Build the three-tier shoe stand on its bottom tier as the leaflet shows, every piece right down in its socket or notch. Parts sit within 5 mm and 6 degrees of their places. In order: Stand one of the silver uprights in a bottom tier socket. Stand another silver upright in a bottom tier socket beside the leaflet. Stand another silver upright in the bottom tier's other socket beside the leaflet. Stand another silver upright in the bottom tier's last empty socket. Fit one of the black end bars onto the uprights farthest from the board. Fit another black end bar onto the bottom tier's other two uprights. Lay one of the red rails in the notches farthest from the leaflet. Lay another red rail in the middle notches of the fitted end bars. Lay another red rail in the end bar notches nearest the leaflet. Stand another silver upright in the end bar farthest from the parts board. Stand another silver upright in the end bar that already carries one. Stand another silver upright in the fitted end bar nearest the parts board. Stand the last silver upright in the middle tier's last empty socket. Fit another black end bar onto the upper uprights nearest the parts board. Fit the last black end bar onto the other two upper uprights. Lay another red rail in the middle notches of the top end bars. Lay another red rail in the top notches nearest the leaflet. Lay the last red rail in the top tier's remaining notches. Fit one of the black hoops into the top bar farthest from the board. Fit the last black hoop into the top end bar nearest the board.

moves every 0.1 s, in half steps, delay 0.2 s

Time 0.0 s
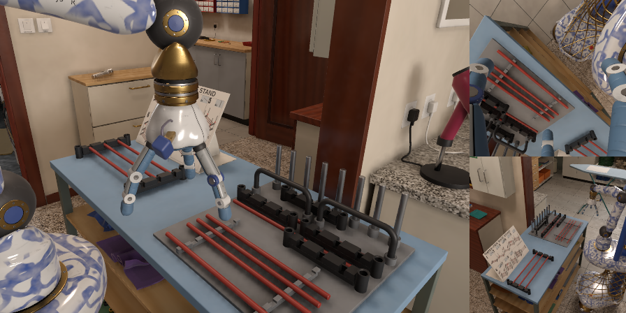C523 R482567375500600501416499554142t500418647i571541647m429541647e404493356

hold
R500494500
R500482500e500482500
R500466500e500464500
R500452500e500454500
R500444500e499456498
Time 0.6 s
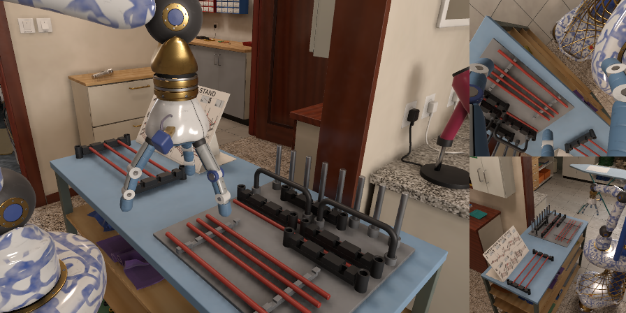C523 R482565375500600501416499554142t500418647i571541647m429541647e404492356

R500448500e500458500
R500456500e500458500
R500462500e501458502
R500464500e501458502
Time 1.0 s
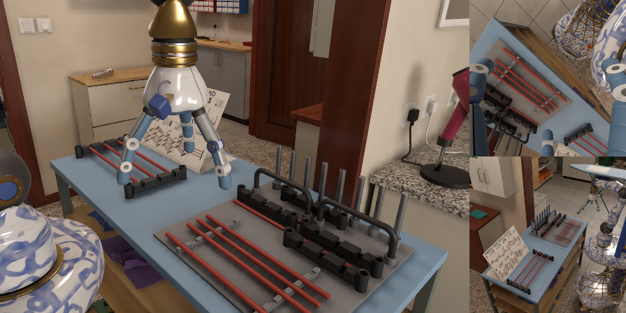C523 R482554375500600501416500554142t500418647i571541647m429541647e404482356

R500472500e503458501
hold
hold
hold
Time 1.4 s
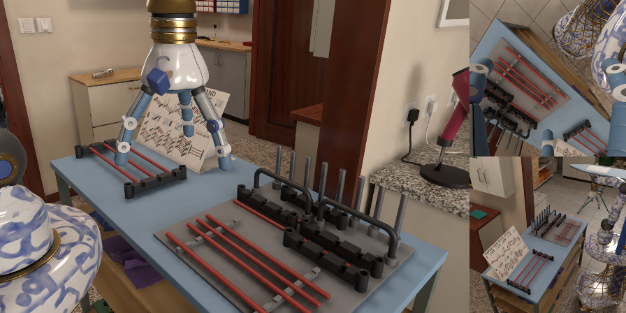C523 R482547375500600501416499554142t500418647i571541647m429541647e404474356

hold
hold
B501500499
B507499491
B517497477
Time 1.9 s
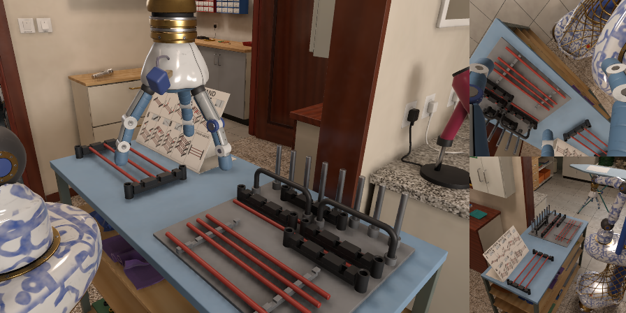C523 R482547375500600501416499554142t500418647i571541647m429541647e404473356

R503500503 B528495463
B535493453
B540492447
B539493447
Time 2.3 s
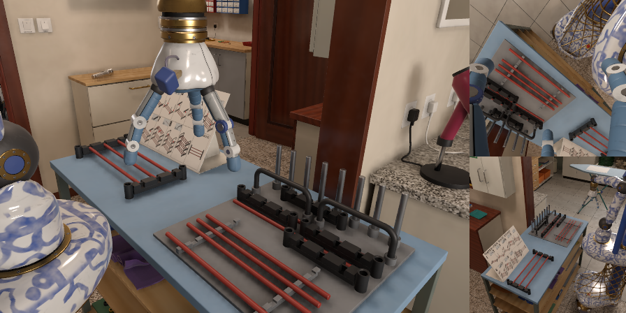C523 R487547375500600501419499559142t500418647i571541647m429541647e408473361

B536494451
B528495462
B518497476
hold
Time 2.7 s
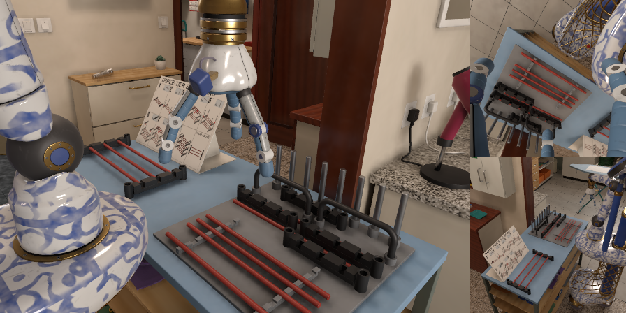C523 R499547374500600501429499570142t500418647i571541647m429541647e419473371

hold
hold
hold
hold
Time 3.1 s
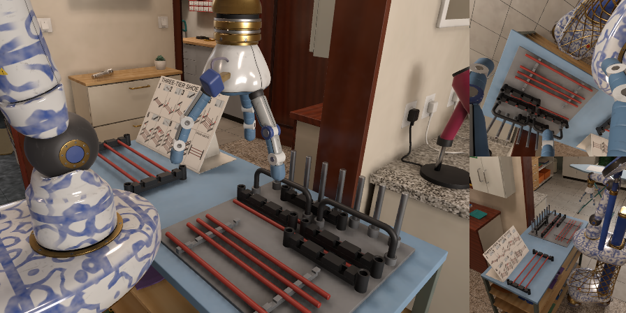C523 R502547372500600501432499573142t500418647i571541647m429541647e422473374

hold
hold
hold
R512504504501508497500t500504500i496498500m504498500
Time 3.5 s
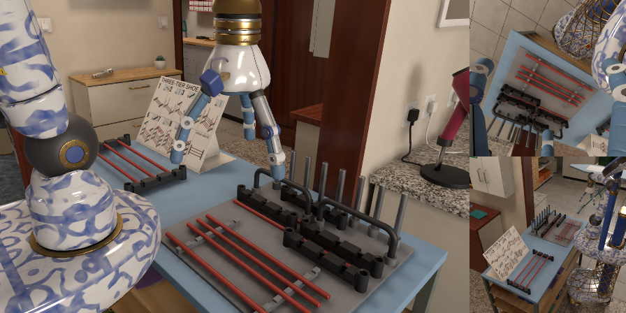C523 R502547372500600501432499573142t500418647i571541647m429541647e422473374

R527510510501518497500t500510500i492495500m508495500
R546520518502524495500t500512500i490494500m510494500
R559528524502526495500t500510500i491495500m509495500
R567532528502528495500t500507500i491495500m509495500
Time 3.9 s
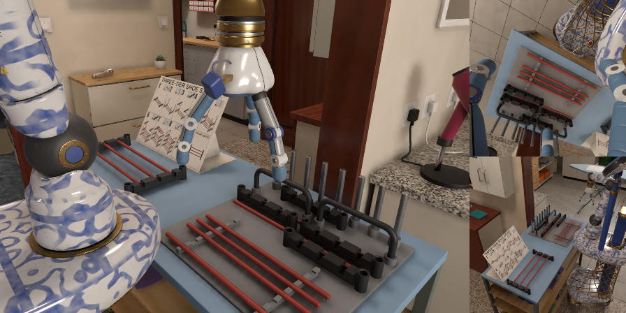C523 R505548373501600501437500577138t500423647i567538647m433538647e425472376

R570534531504530494500t500505500i491495500m509495500
R569534533504530492500t500505500i491495500m509495500
R569534533504528492500t500506500i491495500m509495500
R568534536504528494500t500507500i491495500m509495500
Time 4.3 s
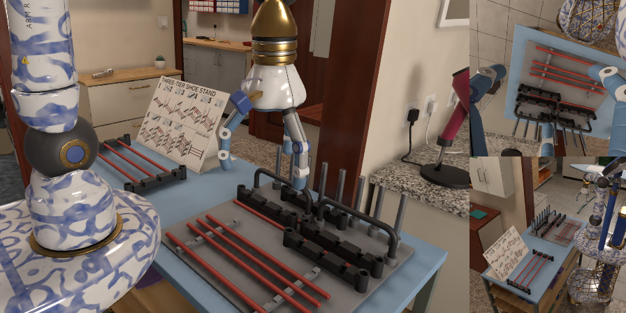C523 R518555379504600503453499588113t500434647i555532647m445532647e438471388

R566534536504530494500t500508500i491494500m509494500
R562532538504530494500t500508500i490494500m510494500
R560530538506528494500t500508500i490494500m510494500
R561530540506528494500t500508500i490494500m510494500
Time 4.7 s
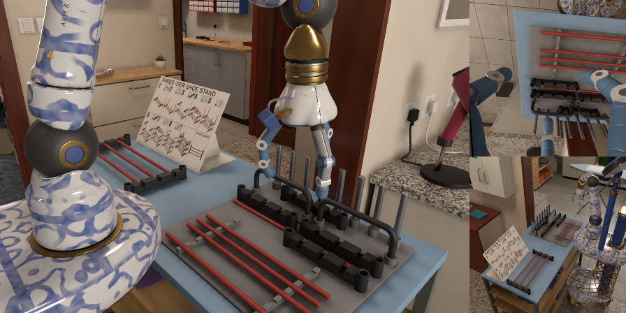C523 R532562387507600505473498596091t500442647i545526647m455526647e452474401

R559530541506528494500t500508500i489494500m511494500
R557528542506530494500t500510500i489494500m511494500
R555528542506528494500t500512500i489494500m511494500e538528537
R553526543506528494500t500512500i493496500m507496500e537530538
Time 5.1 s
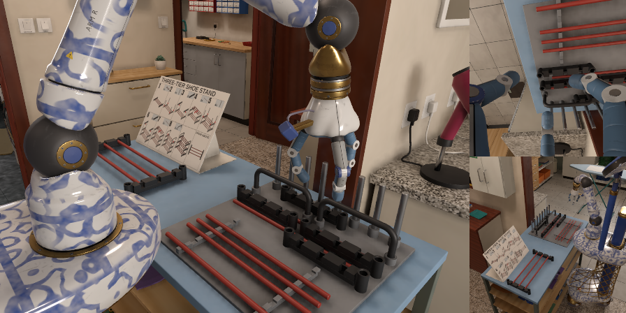C523 R545569395511599506493494600067t500452647i533519647m467519647e463479409

R552528545507528495500t500513499i494497499m506497499
R550526546507528495500t500513499i496498499m504498499
R547526545507528495500t500504499i494496498m506496498
R548526547509530495500t500510496i483490492m517490492
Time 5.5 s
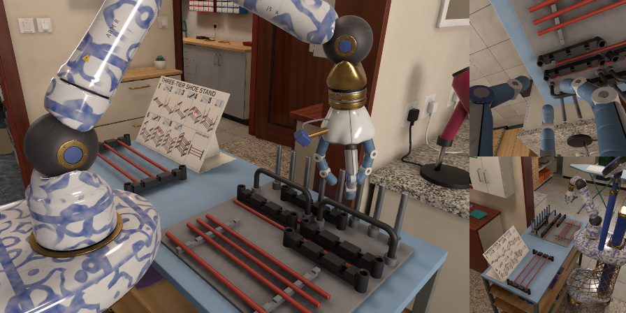C523 R556574404515599508513490599042t500467647i523513647m477513647e472485417

R548526547509528495500t500503500i500500501m500500501
R548526547509528495500t500507498i494497497m506497497
R546526547507528495500t500514495i487493493m513493493
R544526548508528497500t500499502i505503502m495503502e528542531
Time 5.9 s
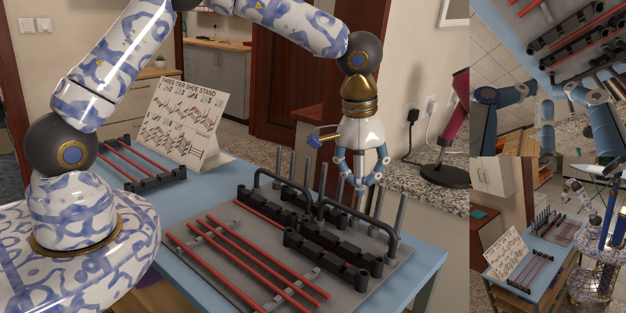C523 R566580414519598509533485593017t500477644i512507643m488507643e479492422

R544526548509528497500t500495503e527542529
R547526549509528497500i513507506
R547526549509528495500
R545528550509528497500
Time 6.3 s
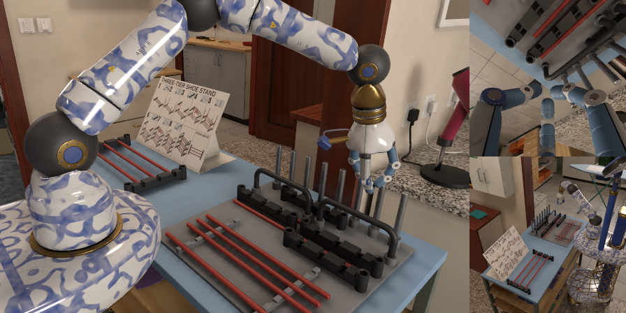C523 R576586424522597510552480583019t500480645i514508644m486508644e485501428

R545530550509528497500
R546530547511526496500
R546530547511528496500
R543530544511528496500
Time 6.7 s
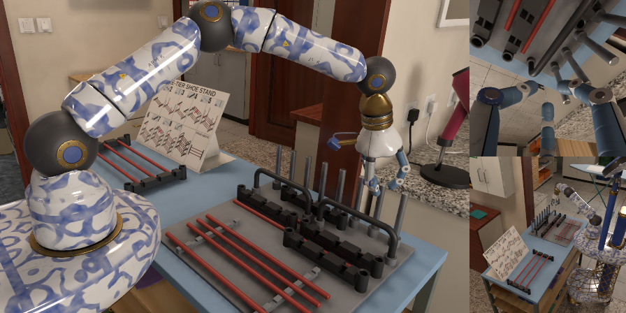C523 R585591434525596511567475570030t500477646i520511647m481511646e491511432

R537528538509526497500
R528524526509522497500
R518516515508518497500
R508510510506510498500i502502501
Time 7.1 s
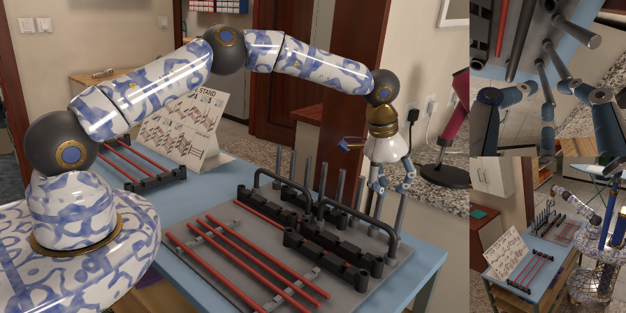C523 R594598443528595512579470553030t500477646i520511647m481511646e497522433

R505508507502504499500i505504502
Ri507506503
Ri509507504
Ri511508505
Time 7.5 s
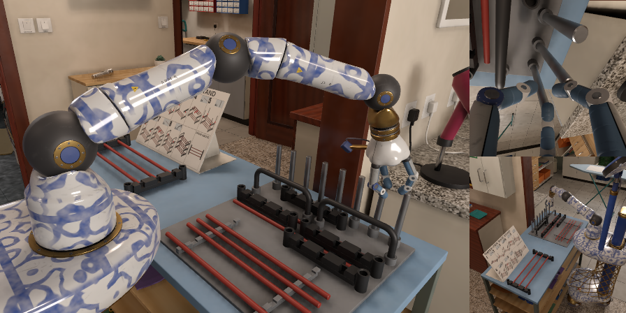C523 R596599445530594513583467545025t500477646i514507643m481511646e498525433

R498494505501500502500i512509505
R495476510501500504500i513510506
R488468519502500506500i510507504
R479476524503500508500i499499500e491496510
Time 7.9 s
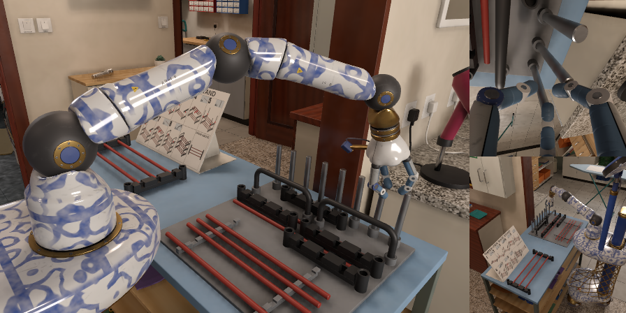C523 R596599445530595514583467544027t500477646i516509645m481511646e498524433

R478490522i495496498
R488498513501500504500
hold
hold
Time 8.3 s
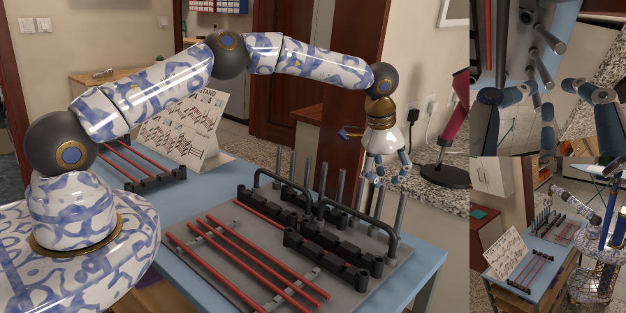C523 R593595450526595515585470544032t500477646i523514648m481511646e496523435

hold
hold
hold
hold
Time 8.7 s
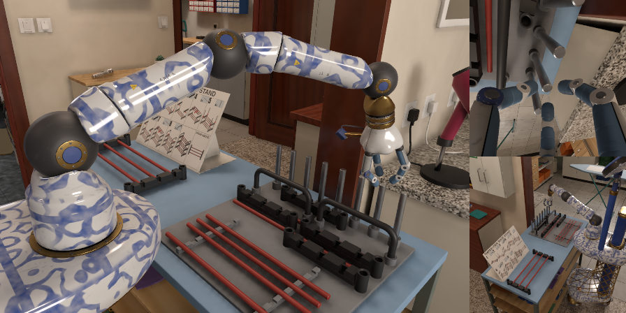C523 R592595450525596515585471544030t500477646i520512647m481511646e496523435

hold
hold
hold
hold
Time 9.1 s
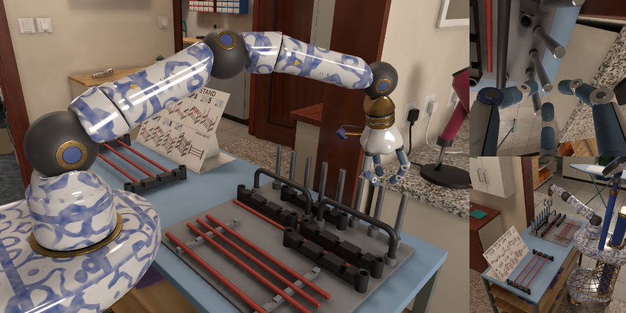C523 R592595450525596515585471544030t500477646i520512647m481511646e496523435

hold
hold
R504522501
R507542502
R507546502
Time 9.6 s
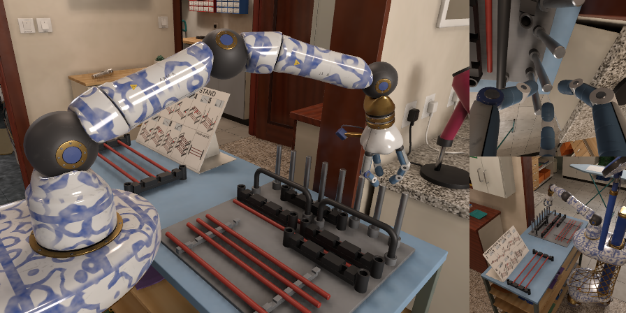C523 R592595450525596515585471544030t500477646i520512647m481511646e496523435

R504536501
R502520499
hold
hold
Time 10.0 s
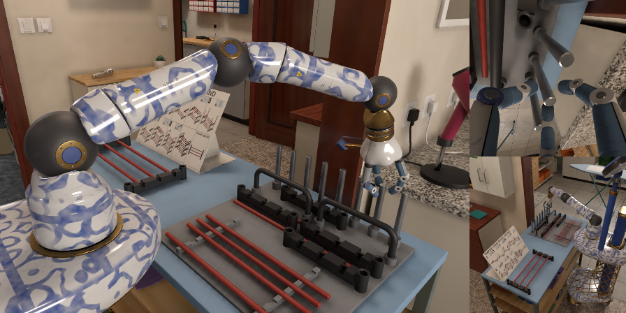C523 R593603450525596515585471544030t500477646i520512647m481511646e498527435

R498500501t500502500i497498500m502499500
Rt500508500i492495500m507496500
Rt500504500i497498499m503498499
Rt500510496i486492493m513492493
Rt500503500i497498500m503498500
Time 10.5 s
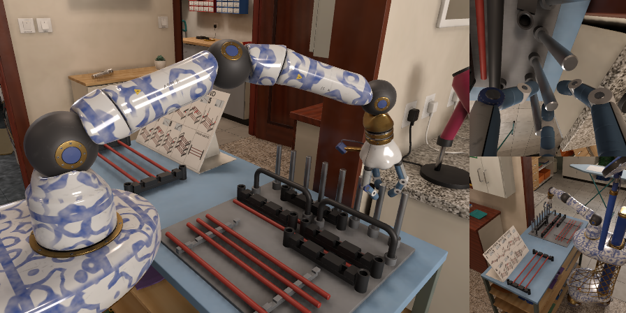C523 R593604451525596515585471544025t500479646i518511647m482510647e498528435

Rt500503501i498499501
Rt500506497i493496496m507497496
Rt500515491i480488486m520489486
R500498500t500522485i472483476m528484476
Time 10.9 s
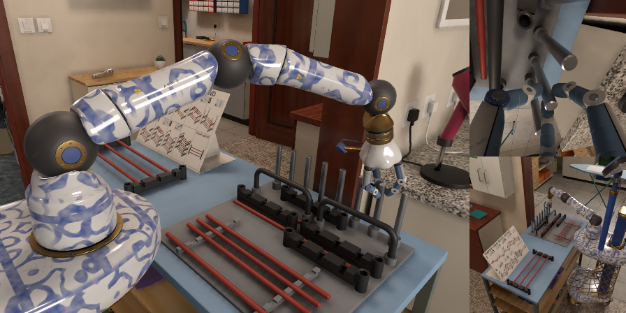C523 R593604451525596515585471544015t500484646i513508646m487507646e498528435

R500488500t500521487i473485478m527485479
R500478500t500520488
R500472500t500519488
R502472499
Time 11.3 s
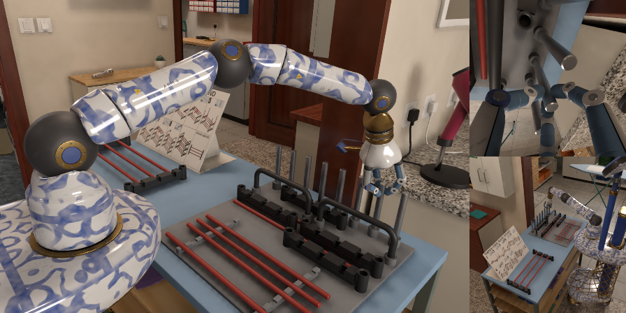C523 R593603451525596515585471544010t500487644i511506644m489506644e498527435

R502472499
R500474500
R498482501
hold
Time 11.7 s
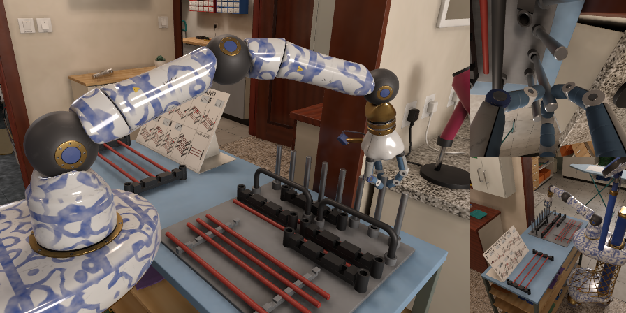C523 R594597450525596515585471544010t500487644i511507644m489506644e498525434

hold
hold
hold
Re505488483
R502500499e507480472
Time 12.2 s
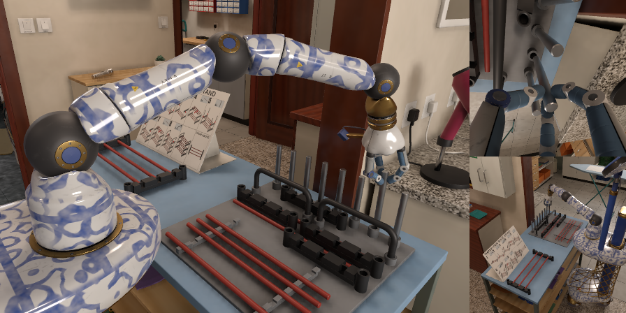C523 R593595450525596515585471544010t500487644i511507644m489506644e498524434

R501500497e508478468
Re508480468
Re510484467
R496488499t500519489i473486479m527487479e507480470
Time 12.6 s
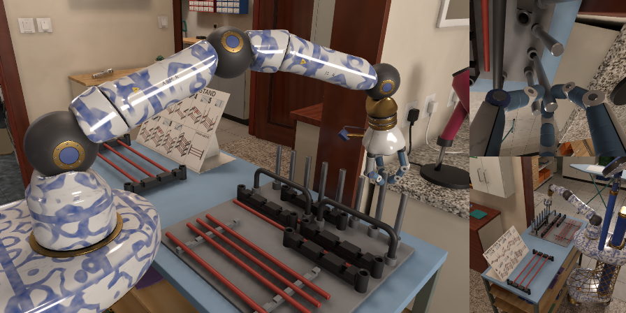C523 R594595450525596515585471544010t500487644i511507644m489506644e499521429

R491464499e495470479
R472442499
R446428502
R422428506501500502500
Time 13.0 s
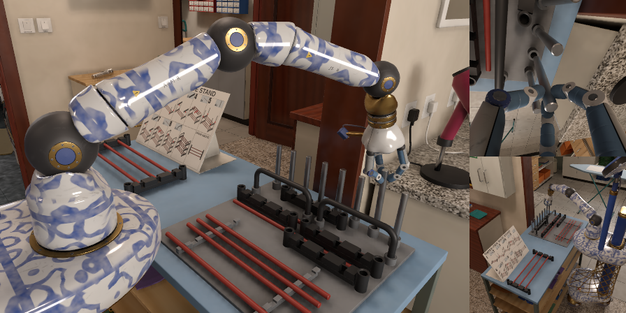C523 R593592450525596515585470544010t500487644i511507644m489506644e499516424

R404438510
R398454517
R393468522
R391478527
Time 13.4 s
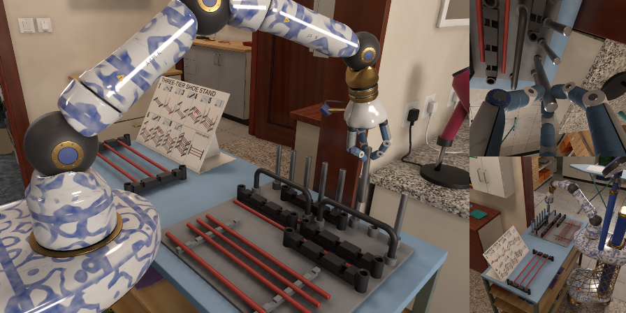C523 R578579452525595516585470544010t500487644i511507644m489506644e486499423

R388486532499500504500
R389492534
R388498537
R389502539
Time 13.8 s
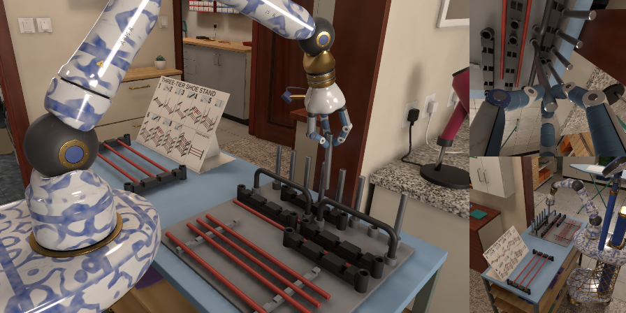C523 R556574457525595516585470544010t500487644i511507644m489506644e468485422

R389506541
R394508541
R394512541
R392514542
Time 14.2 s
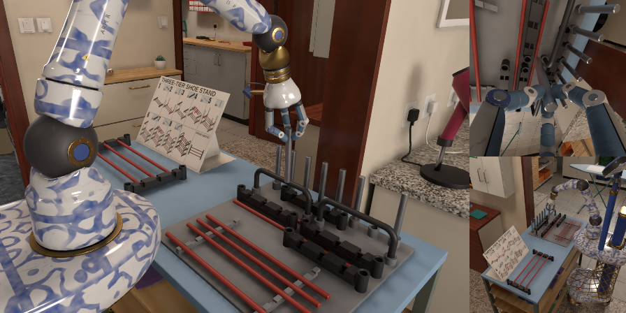C523 R532574465525596515585471544010t500487644i511507644m489506644e454478419

R392514542499500503500
R394516541499500504500
R394518543
R394518541
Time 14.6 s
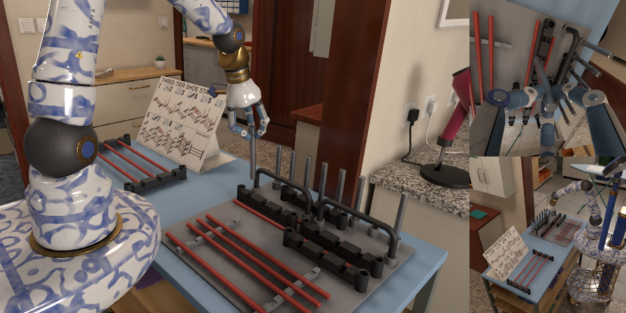C523 R510577473524596515585472544010t500487644i511507644m489506644e444475416

R393518539
R393520539t500518490m528487479
R393520539
R392520537
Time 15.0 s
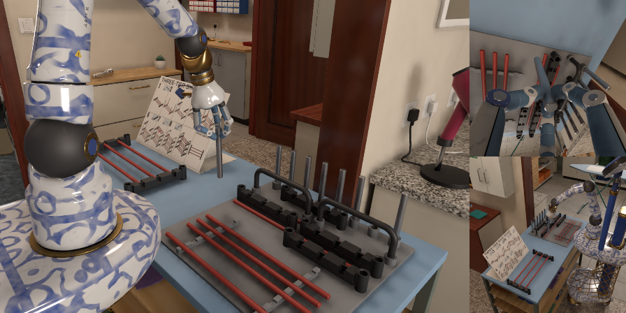C523 R487581481523596514586473544010t500487644i511507644m489506644e437474416

R392520536
R391520534
R392520531501500504500
R389518528
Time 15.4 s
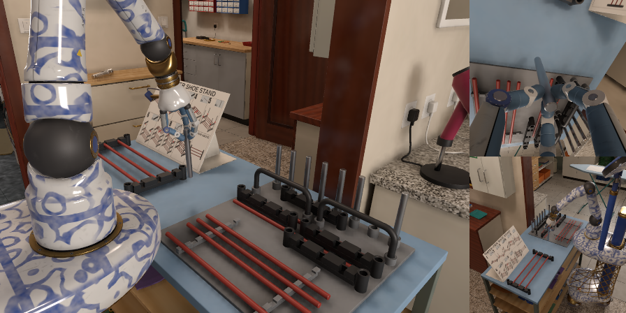C523 R465585489523596514586473544010t500487644i511507644m489506644e431475419

R388518524
R390516519
R398514517t500518489i472487478
R413512511e462512511
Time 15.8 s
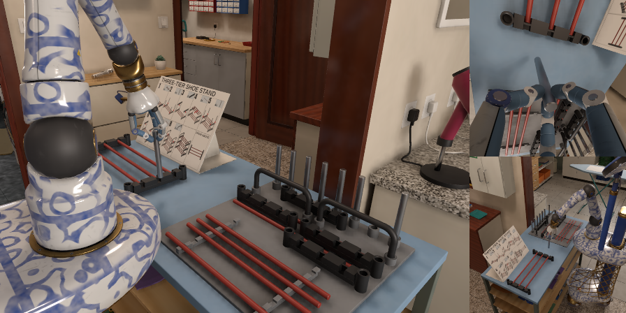C523 R442589495522597514586474544010t500487644i511507644m489506644e424477423

R436510503499498503500e471510508
R462506501
hold
R497502499501500502500
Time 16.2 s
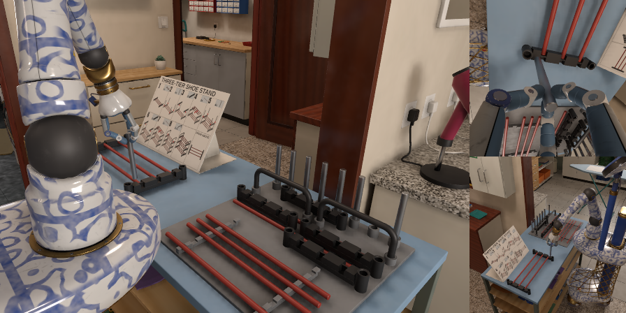C523 R423592497522597514586474544010t500487644i511507644m489506644e416479426

R500500500
hold
hold
Rm528488478
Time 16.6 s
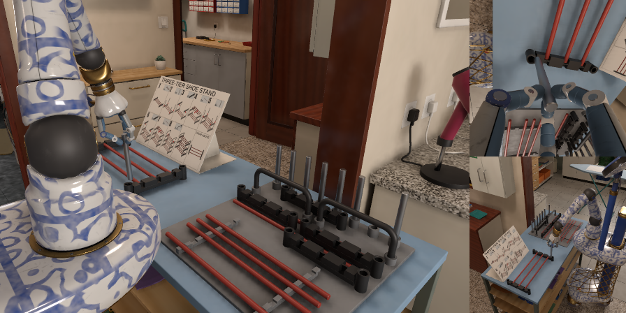C523 R421592497521597514586475544010t500487644i511507644m489506644e416480426

R499498496498500501500
R497498491497500503500
R496500489495500504500
R499504492495500504500
R501508496
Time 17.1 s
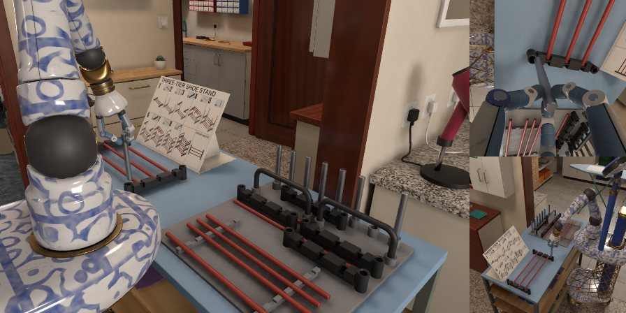C523 R421592496520597513586477545010t500487644i511507644m489506644e416479426

R502510499
R500512500
R500512500
R500512500
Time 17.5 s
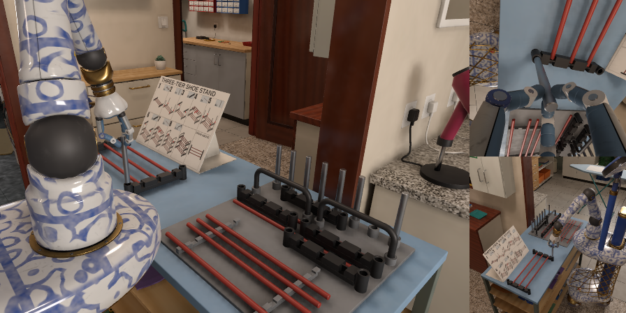C523 R421594495518598510587479545010t500487644i511507644m489506644e416480427

R500510500
R499510498
R501512497
R502512499
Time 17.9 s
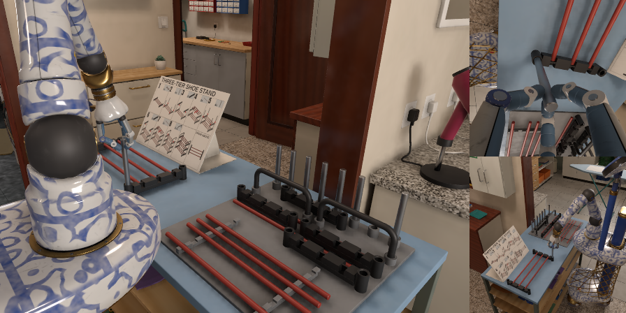C523 R421596495518598510587479545010t500487644i511507644m489506644e416481429

R500510500
R500510500
R500506500t500517490m529488478
hold
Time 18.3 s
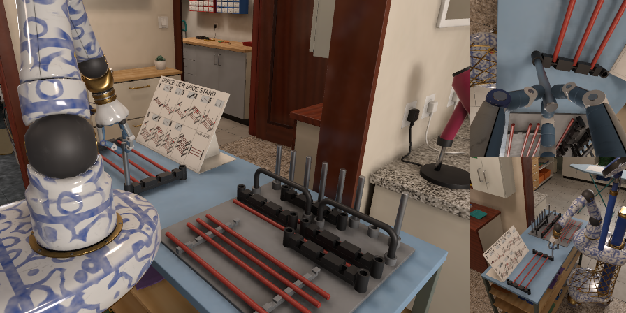C523 R421599495518598510587479545010t500487644i511507644m489506644e415481430

R500500500
hold
Rt500515492i475489482m525489482
Rt500506497i489495494m511495494
Rt500499500i500500501m500500501
Rt500499500i501500500m499500500
Rt500498500i501501500m499501500
Rt500498500i501501499m499501499
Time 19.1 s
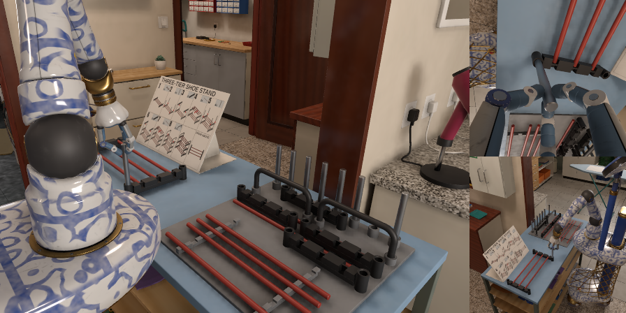C523 R421600495518598511587479545013t500486645i512508645m488507645e415482430

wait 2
R500498500
R500482500t500499500i501501500m499501500
R499462498t500498500i502501500m498501500
R509444495t500496501i504502501m496502501
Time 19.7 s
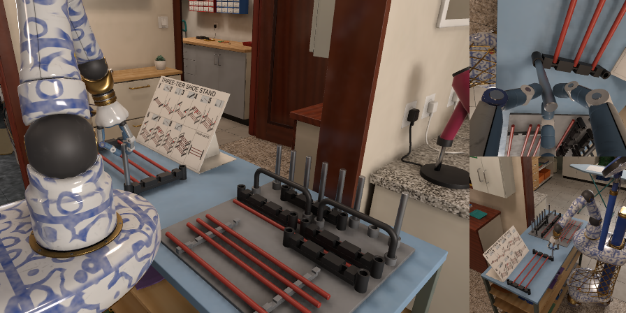C523 R421599495518598510587479545017t500483645i514508644m486508644e415482430

R525436491t500496501i504502502m496502502
R556442485t500496501i504502502m496502502
R588456478t500497501
R608472475m498501501
